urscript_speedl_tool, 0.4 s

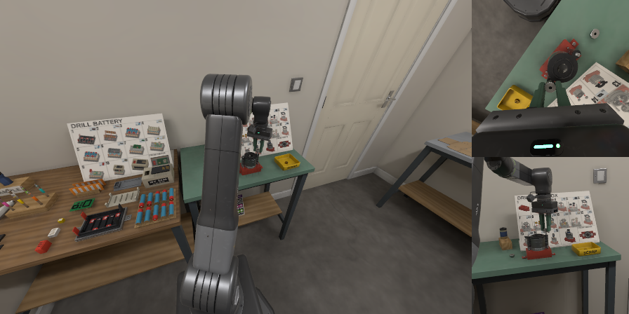R 114 448 674, 0 100 0, -90 0 44, 21. Base. Camera 1427, 0 59 80, 100 0 0

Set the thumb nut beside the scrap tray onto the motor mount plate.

speedl(in_tool([-0.001, -0.001, 0.025, 0.00, 0.00, 0.00]), a=5)
rq_move(255)
set_base([0.000, 0.000, 0.000])
